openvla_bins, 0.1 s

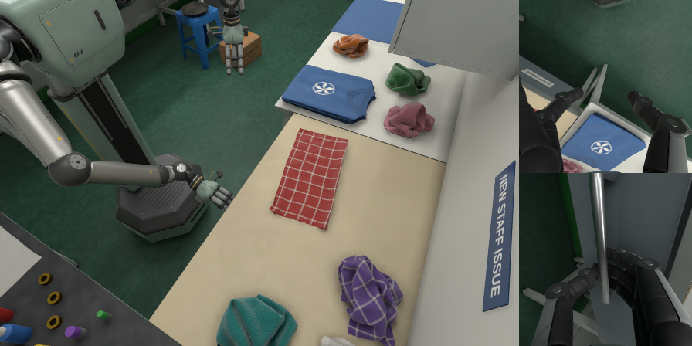R -104 133 1035, 80 60 6, 35 -38 -86, 0, tips 0 -11 143, 23 4 145, 0 4 145, -23 3 146. L -92 -443 1106, 4 65 76, -1 -76 65, 60, tips 0 39 145, 23 -103 129, 0 -38 146, -23 -103 129. Base. Camera 1592, -4 -59 -81

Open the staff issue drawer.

126 127 129 128 128 128 0 128 129 127 128 128 128 128 128 128 128 128 128 128 128 128 128 128 128 122 128 128 128 128 128 128 128 128 128 128 128 128 128 128 128
